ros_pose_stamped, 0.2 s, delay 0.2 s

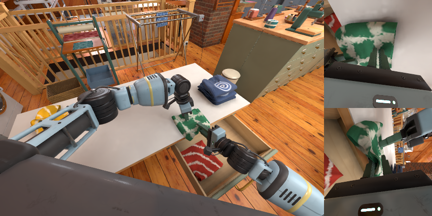R 508 -107 824, 72 60 -34, 27 21 94, 20. L 558 -38 819, -6 -29 -95, 94 31 -15, 8. Base. Head 12 50. Camera 185 16 1317, 63 13 -77, 21 -98 0
right_pose: {position: {x: 0.5078, y: -0.1068, z: 0.8244}, orientation: {x: 0.351, y: 0.741, z: 0.521, w: 0.239}}
right_gripper: {position: 0.0204}
left_pose: {position: {x: 0.5575, y: -0.0381, z: 0.8189}, orientation: {x: 0.571, y: 0.807, z: -0.139, w: 0.061}}
left_gripper: {position: 0.0082}
base: {forward: 0.0000, left: 0.0000, turn_left: 0.000}
head: {pan: 0.211, tilt: 0.873}

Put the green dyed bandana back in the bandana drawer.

right_pose: {position: {x: 0.5079, y: -0.1069, z: 0.8245}, orientation: {x: 0.351, y: 0.741, z: 0.520, w: 0.239}}
right_gripper: {position: 0.0004}
left_pose: {position: {x: 0.5575, y: -0.0380, z: 0.8184}, orientation: {x: 0.571, y: 0.807, z: -0.139, w: 0.061}}
left_gripper: {position: 0.0091}
base: {forward: 0.0001, left: 0.0002, turn_left: 0.000}
